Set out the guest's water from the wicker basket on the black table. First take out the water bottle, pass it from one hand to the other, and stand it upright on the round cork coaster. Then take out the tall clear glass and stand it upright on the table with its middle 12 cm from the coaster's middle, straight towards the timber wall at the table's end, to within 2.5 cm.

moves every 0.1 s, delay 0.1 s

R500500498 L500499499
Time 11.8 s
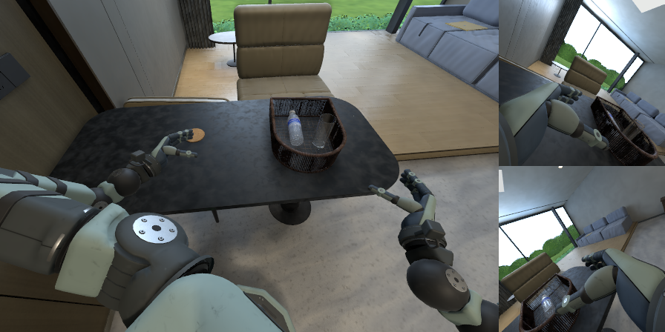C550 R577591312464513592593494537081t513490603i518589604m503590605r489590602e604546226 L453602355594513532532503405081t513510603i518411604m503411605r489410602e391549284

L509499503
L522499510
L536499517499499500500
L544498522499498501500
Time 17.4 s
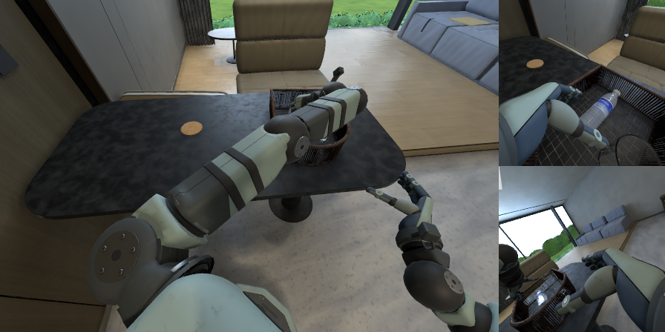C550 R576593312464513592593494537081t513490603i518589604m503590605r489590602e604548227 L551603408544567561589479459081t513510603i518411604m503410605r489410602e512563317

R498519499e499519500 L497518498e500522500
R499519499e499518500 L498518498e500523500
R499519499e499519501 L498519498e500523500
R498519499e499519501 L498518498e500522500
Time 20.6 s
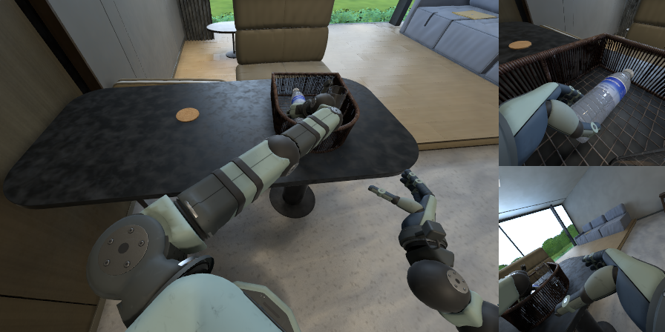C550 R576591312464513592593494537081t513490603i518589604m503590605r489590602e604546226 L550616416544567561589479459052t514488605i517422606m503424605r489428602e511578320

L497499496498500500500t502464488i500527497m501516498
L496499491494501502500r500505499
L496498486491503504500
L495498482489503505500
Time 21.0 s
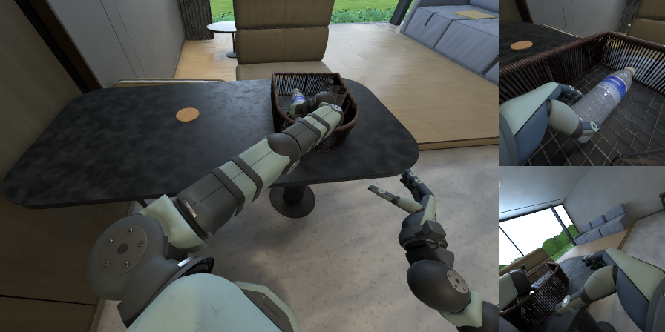C550 R576591312464513592593494537081t513490603i518589604m503590605r489590602e604546225 L549616415543569558589478460051t514488605i518424605m504425605r489430602e512577319

L495498482488503506500
L495498482488503506500
L495498484489503505500t500463487r501505500
L496498486491502504500
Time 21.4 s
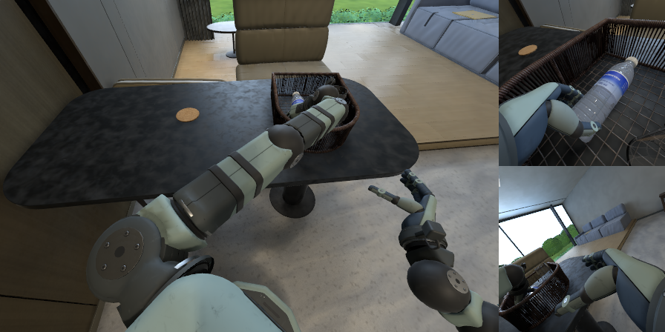C550 R576591312464513592593494537081t513490603i518589604m503590605r489590602e604546226 L548616407539582542589479459050t515488605i518424605m504427606r489431602e512571319

L496499490494502503500
hold
hold
hold
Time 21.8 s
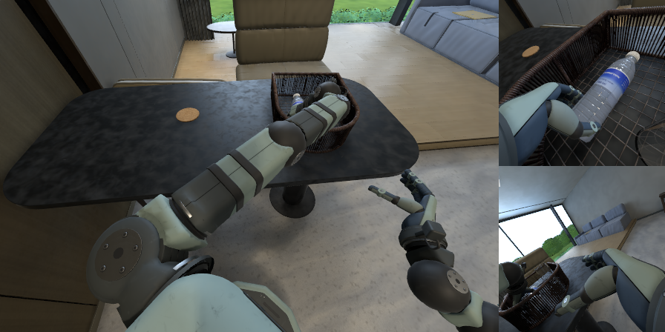C550 R576591312464513592593494537081t513490603i518589604m503590605r489590602e604546226 L547616404537586536589479459050t514488605i518424605m504427606r489431602e512568318

Lt500480496i499513500m500506499r500502500
Lt500500501i500500501m500500501r500499500
Lt500501500i500499500m500499500
Lr500499500
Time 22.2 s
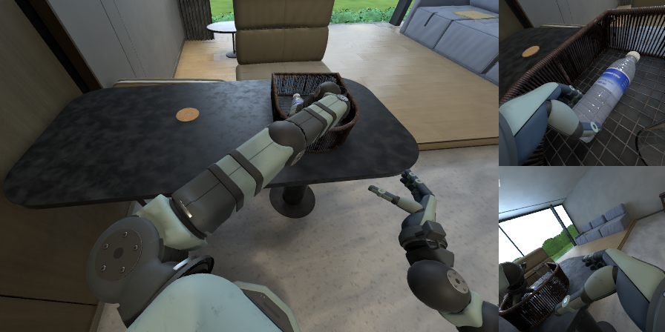C550 R576591312464513592593494537081t513490603i518589604m503590605r489590602e604546226 L547616405537586536589479459054t514490605i518422606m504425606r489430602e512568318

Lt500499500i500500499m500500499r500499500
Lt499499500i500499500m500499500r500499500
Lt499503499i500496500m500495500r500495500
Lt498508499i499493500m500491500r500492500
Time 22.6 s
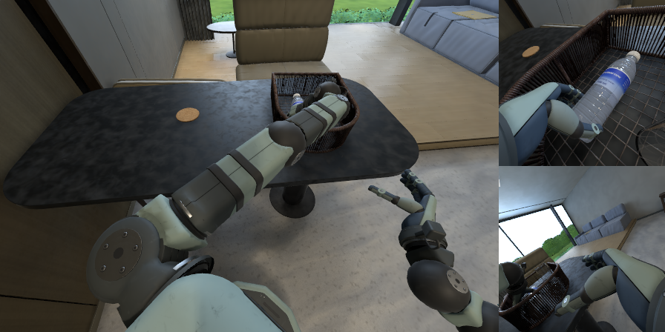C550 R576591312464513592593494537081t513490603i518589604m503590605r489590602e604546226 L547616404537586535589479459057t515492605i518421605m504424605r489429602e512568318

Lt498515499i499491499m500489500r500490500
Lt498515499m500490499r500489500
Lt499511499r500490500
hold
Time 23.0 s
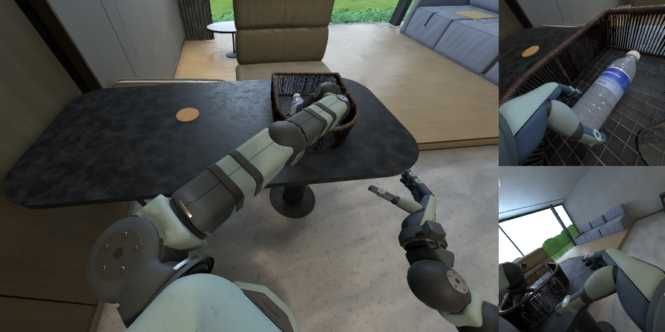C550 R576591312464513592593494537081t513490603i518589604m503590605r489590602e604546226 L547616404537586535589479459081t513506604i518411604m504412605r489417603e512568318

Lt500501500
hold
L498499498m499501500
hold
Lm500502500
hold
Li500501500
hold
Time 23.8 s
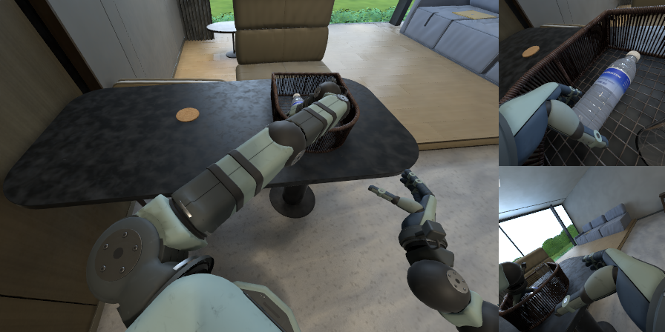C550 R576591312464513592593494537081t513490603i518589604m503590605r489590602e604546226 L547616404537586535589479459081t512509604i517411604m504412605r489412603e512568318

Li500502500
L497499497
hold
hold
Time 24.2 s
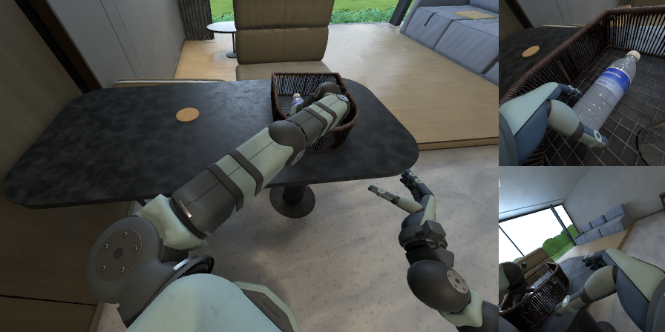C550 R576591312464513592593494537081t513490603i518589604m503590605r489590602e604546226 L547616404537586535589479459081t512509604i517413604m504412605r489412603e512567318

hold
hold
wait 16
L499500508506499498500t500493501i500507501m500504500r500502500
L500500518512499496500t500492501i500508501m500506500r500504500
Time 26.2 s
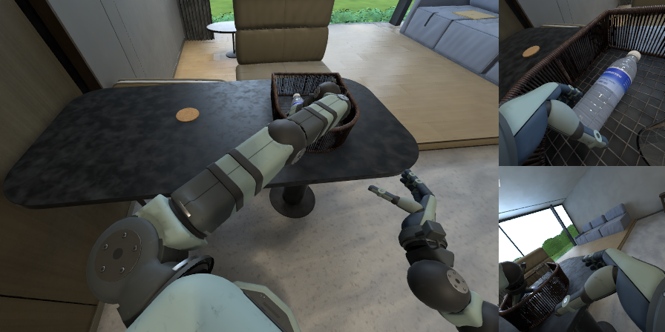C550 R576591312464513592593494537081t513490603i518589604m503590605r489590602e604546226 L547615404537586536589479459081t512509604i517413604m504412605r489412603e512567318

L500502523515499495500t500492501i500508501m500506501
L499501524515499495500t500495500i500506500m500506500r500504500
L499501520512499496500t500496500i500501500m500506500r500504500
L499500514509500497500t500496500r500504500
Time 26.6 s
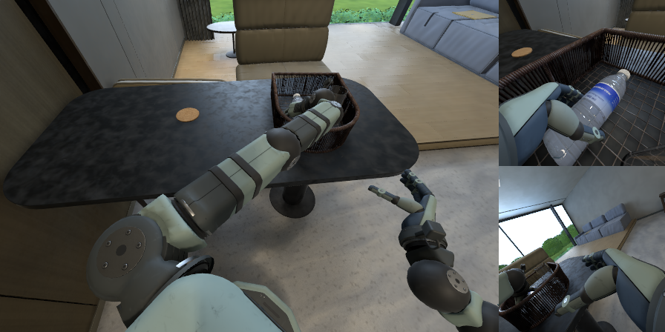C550 R576591312464513592593494537081t513490603i518589604m503590605r489590602e604546226 L548616415541574553588482456066t513500605i517422605m504420605r489417603e511574320

L500500506505500498500t500495500m500505500r500504500
Lt500495500m500505500r500504500
L499499498501500500500t500496500m500501500r500504500
Lt500496500r500504500
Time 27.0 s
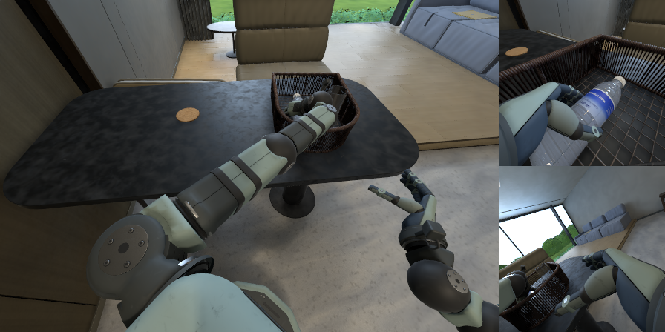C550 R576591312464513592593494537081t513490603i518589604m503590605r489590602e604546226 L548616418543570558588483456060t513495605i517421605m504424605r489422602e510578321

L498500498t500495500i500504501m500502500r500505500
Lt501480498i500513501m500508500r500505500
Lt502467493i500522500m500512499
Lt502463490i500524498m500514498
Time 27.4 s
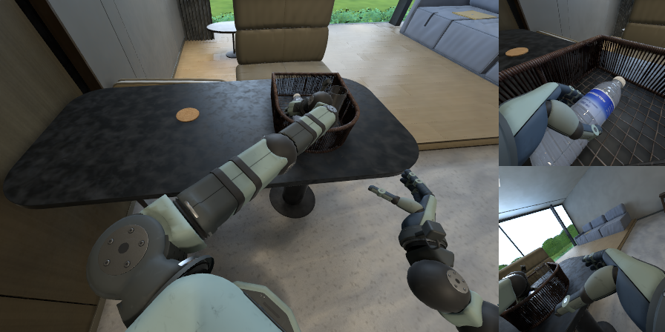C550 R576591312464513592593494537081t513490603i518589604m503590605r489590602e604546226 L548616418543570558588483455057t513492605i517422606m504424605r489427602e510578321

Lt502463490i500525498m500515498
Lt501464489i500526497m500516498r500504500
Li500526497
hold
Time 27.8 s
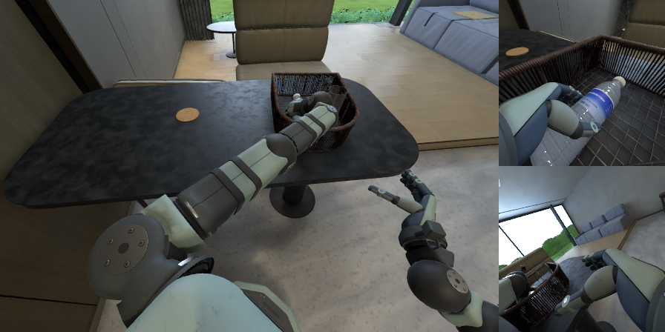C550 R576591312464513592593494537081t513490603i518589604m503590605r489590602e604546226 L548616418542570558588483456052t514489605i517424606m503426605r489430603e510578321

Lt501463488m501515497r501506499
R499496499e500497501 L498496498e499499501
R499489499e500490501 L498489498e499492501
R498481499e500482501 L498480498e500483500
R498476498e499476500 L498471498e500477500
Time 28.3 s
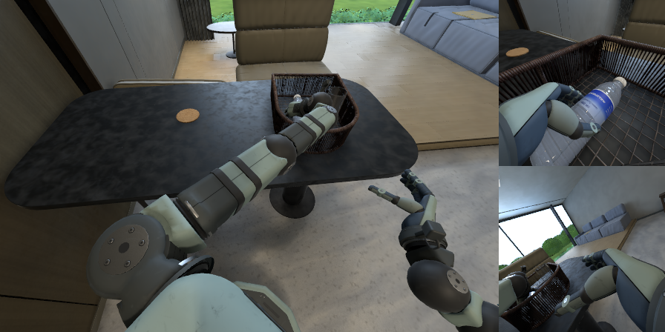C550 R576592312464513592593494537081t513490603i518589604m503590605r489590602e604545225 L548617418542570557588483456051t513489605i517425605m504427605r489431602e510578321

R498471498e497468497 L498465497e500473500
R499472498e497469498 L497467497e500474500
R499475498e498473500 L497471497e500476500
R499478499e499477501 L497476498e499479501
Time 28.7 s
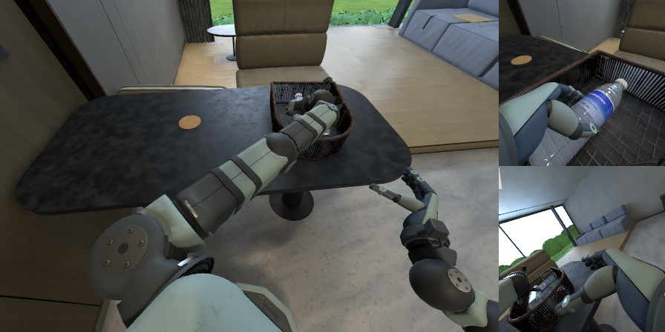C550 R576590312464513592593494537081t513490603i518589604m503590605r489590602e603543224 L548614418543570558588483455051t511490605i517425605m504427605r489431602e510578320

R499478499e499478501 L498476498e500478500
R499478498e500479501 L498476497e500479500
R499479498e500480501 L498476497e500480500
R499479498e500481502 L498477497e499481500
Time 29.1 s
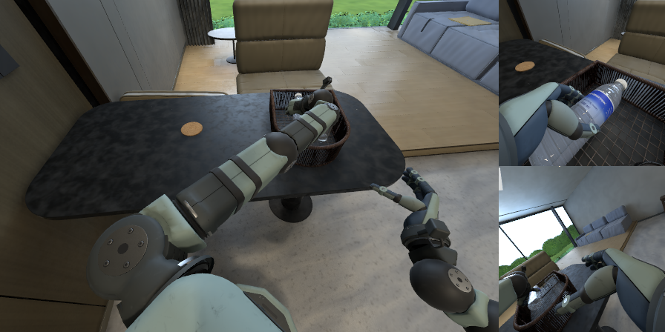C550 R576590312464513592593494537081t513490603i518589604m503590605r489590602e602543224 L548614418542570558588483455051t511490605i517425606m504427605r489431602e510577320

R499482499e502486505 L497480497t505463488i500523497e499482501
R498490499e503494506 L497487497e499488500
hold
R499499498
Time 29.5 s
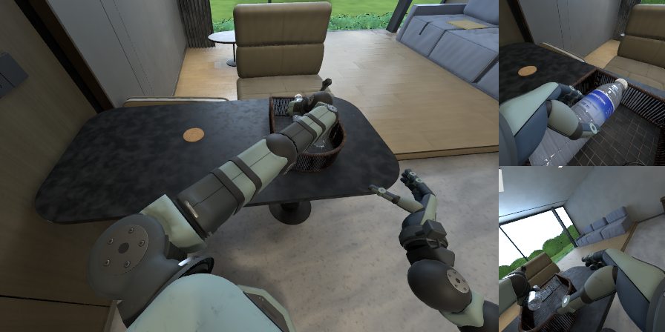C550 R576591312464513592593494537081t513490603i518589604m503590605r489590602e604546225 L548616418543570558588483455051t511490605i518425605m504427605r490431602e510579320

hold
R498499497 Lt506462488i499523497r500505500
hold
hold
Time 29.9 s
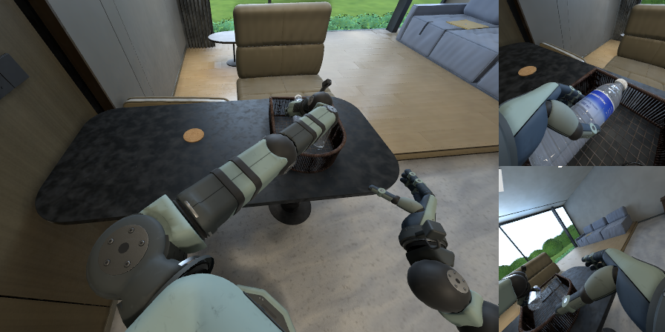C550 R576591312464513592593494537081t513490603i518589604m503590605r489590602e603546225 L548616418543570558588483455051t512490605i518426605m504427605r490431602e510579320

Le501490499
L498497497e501482497
Le502482497
Le501488497
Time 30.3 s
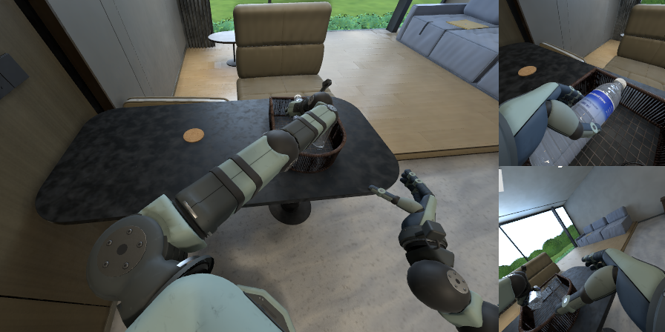C550 R576591312464513592593494537081t513490603i518589604m503590605r489590602e604546225 L548616418543570558588483455051t513490605i517425605m504427605r489431602e511574320

Le501492497
Le502496498
R498500499 L497497497e501495497
R491503503499498497500 L489492494500503500500e502475494
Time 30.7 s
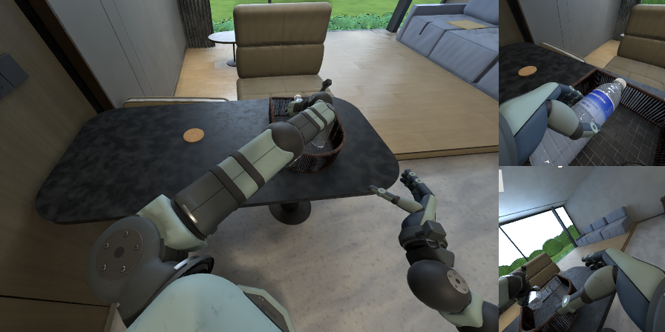C550 R576591312464513592593494537081t513490603i518589604m503590605r489590602e604546225 L548616418542570558588483455051t513490605i517425605m504427605r489431602e512569318

R482507508498496493500 L480486488500506500500e498455491
R475510511497494490500 L471480484501508500500e490445491
R471512513496493488500 L464479479501511501500e479442492
R468513516496492487500 L459478476501514501500e473443490
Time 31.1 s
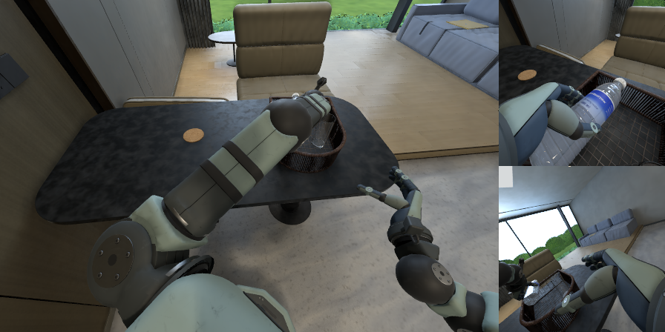C550 R570594315461519590590488542081t513490603i518589604m503590605r489590602e601547231 L541612414546570555585484449051t513490605i517425605m504427605r489432602e510552314

R467513516495490485500 L455479473500516501500
R469512514495490484500 L452482471500517500500
R471510512495490484500 L451486469501518501500t503462488
R472510511494490484500 L452491467501518501500
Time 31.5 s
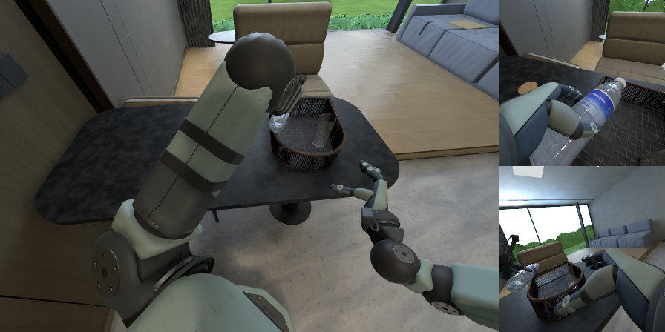C550 R557600322455533583579473555081t513490603i518589604m503590605r489590602e594544241 L524605404557570544572485432051t514490605i517425605m504427605r489432602e497528309

R475508511494490484500 L453497467501519501500
R477508510494490484500 L455502466501520501500
R477508509494490484500 L458507466500520501500e452488507
R478507508495490484500 L463509467500520500500e452495510
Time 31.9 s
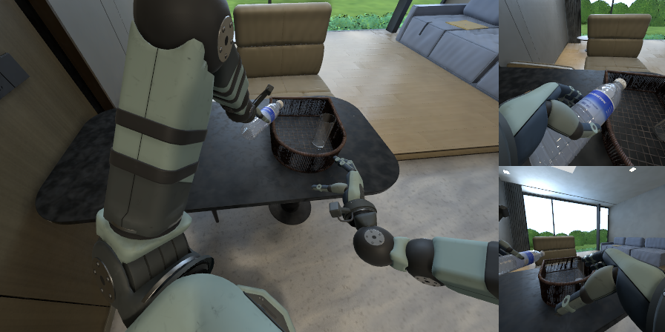C550 R546605327453551572563461568081t513490603i518589604m503590605r489590602e586538246 L504604389565570528551487415051t513490605i517425605m504427605r489431602e478516307

R479507508495490484500 L469513468501520500500e451502513
R479506508494490484500 L476516469502520501500e453508515
R479506508494490484500 L487520469501520501500e460513517
R479506508495490484500 L498523469501520501500
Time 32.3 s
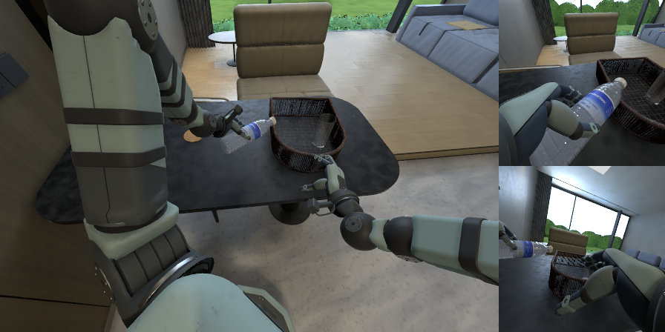C550 R538609331457567561542455579081t513490603i518589604m503590605r489590602e577533250 L491611375570571509525488404051t513490605i517425605m504427605r489431602e458516311

R479506508495490484500 L513529471501519501500
R479506508495490484500 L524534475501518501500
R480506507495491485500 L526537479500515501500
R482506506495492487500 L520538484500511500500e496536529
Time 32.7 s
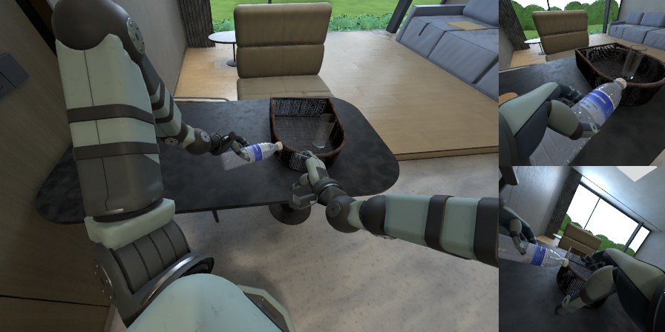C550 R529612335466580549518454587081t513490603i518589604m503590605r489590602e566530253 L496624363569572490497489401051t513490605i517425605m504427605r489431602e450525322

R486504504497494490500e487501506 L511538490500506500500e493540527
R490502502498495493500e496503504 L503536495501502500500
R495500500e500503502 L500528498
L500520498
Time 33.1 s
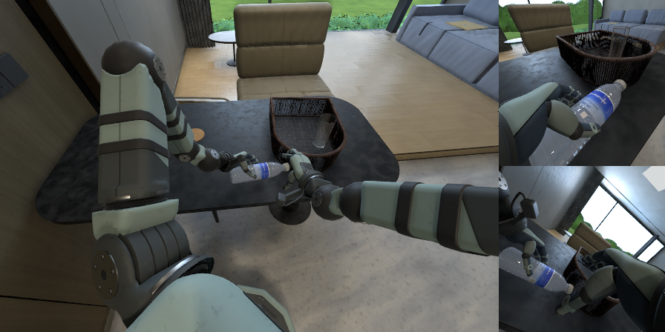C550 R523615337475587542503458591081t513490603i518589604m503590605r489590602e560530255 L501641359567572483487489401051t513490605i517426605m504427605r489431602e449541332

L500509499
hold
hold
hold
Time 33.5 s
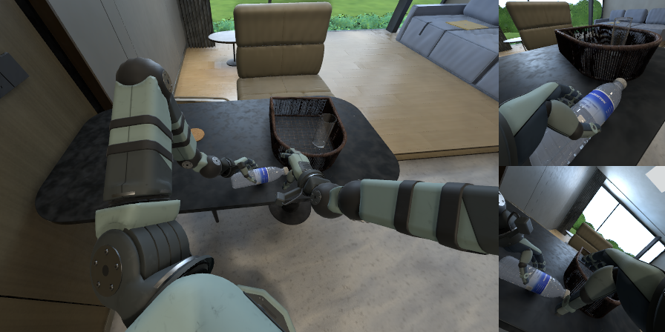C550 R523614337475588541502458591081t513490603i518589604m503590605r489590602e560530255 L501647359567572484487490401051t513490605i517426605m504427605r489431602e448547335

hold
Lt502462488
R500499497 L502497499
hold
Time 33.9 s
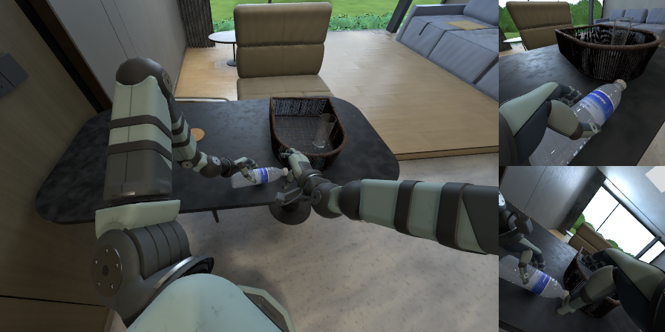C550 R523614337475588541502458591081t513490603i518589604m503590605r489590602e560530255 L501647359567572484487490401051t513490605i517426605m504427605r489431602e448547335

hold
hold
L500499498
L500501498
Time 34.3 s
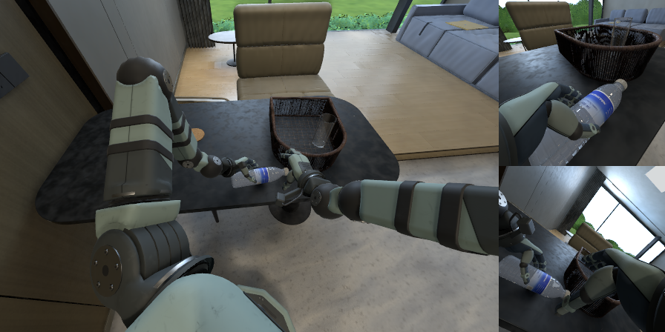C550 R523614337475588541502458591081t513490603i518589604m503590605r489590602e560529255 L502647359567572484487490401051t511490605i517426605m504427605r489431602e449547335

hold
L500499499t505462488
hold
hold
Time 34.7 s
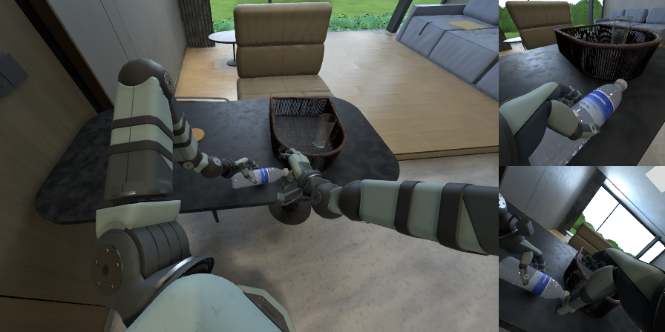C550 R523614337475588541502458591081t513490603i518589604m503590605r489590602e560529255 L502648359567572484487490401051t511490605i517426605m504427605r489431602e449547336

L499500498
L499502498
hold
L500501499
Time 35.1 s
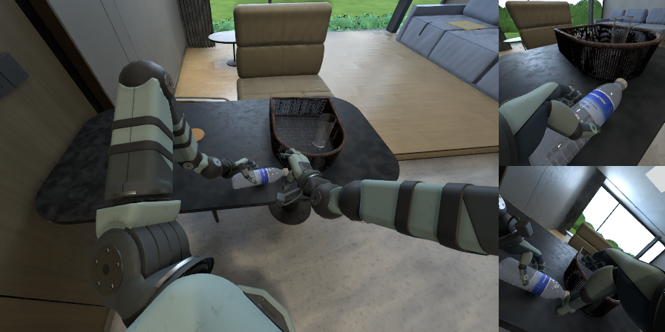C550 R523614337475588541502458591081t513490603i518589604m503590605r489590602e560529255 L502648359567572484487490401051t512490605i517426605m504427605r489431602e449548336

hold
hold
Lt503470493i500517499m500510499r500503500
L500501498t501490499i500506500m500504500r500501500
